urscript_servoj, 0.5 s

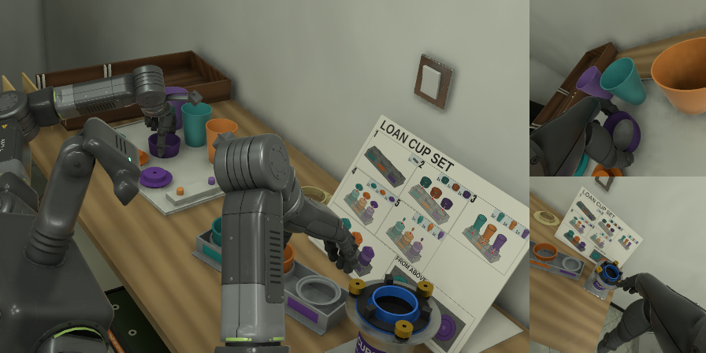R joints 168 60 -81 99 -74 115 -137, 395 -311 1123, 0 0 -100, 100 0 0, 96, tips 15 -12 123, 21 106 124, 4 106 125, -13 107 122, -28 104 102. L joints 146 74 -108 99 66 -95 73, 546 507 872, 0 0 -100, -58 -81 0, 70, tips 15 -5 125, 24 -89 125, 6 -90 125, -10 -40 64, -21 -39 58. Torso joints 80. Base. Camera -106 -975 1759, 46 72 -51, 86 -50 8
servoj([2.9372, 1.0487, -1.4084, 1.7199, -1.2948, 2.0116, -2.3921]) # right
rq_move(0) # right
set_thumb([0.015, -0.012, 0.123]) # right
set_index([0.021, 0.106, 0.124]) # right
set_middle([0.004, 0.106, 0.125]) # right
set_ring([-0.013, 0.107, 0.122]) # right
set_little([-0.028, 0.104, 0.102]) # right
servoj([2.5487, 1.2976, -1.8885, 1.7239, 1.1446, -1.6598, 1.2656]) # left
rq_move(69) # left
set_thumb([0.015, -0.005, 0.125]) # left
set_index([0.024, -0.089, 0.125]) # left
set_middle([0.006, -0.090, 0.125]) # left
set_ring([-0.010, -0.040, 0.064]) # left
set_little([-0.021, -0.039, 0.058]) # left
set_torso([0.080])
set_base([0.000, 0.000, 0.0000])

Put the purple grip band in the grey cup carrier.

servoj([2.5746, 1.2656, -1.8550, 1.7425, 1.1711, -1.7414, 1.3023]) # left
rq_move(111) # left
set_thumb([0.016, -0.019, 0.125]) # left
set_index([0.023, -0.080, 0.126]) # left
set_middle([0.006, -0.081, 0.125]) # left
set_ring([-0.010, -0.040, 0.060]) # left
set_little([-0.020, -0.039, 0.054]) # left
set_base([0.000, 0.000, 0.0001])
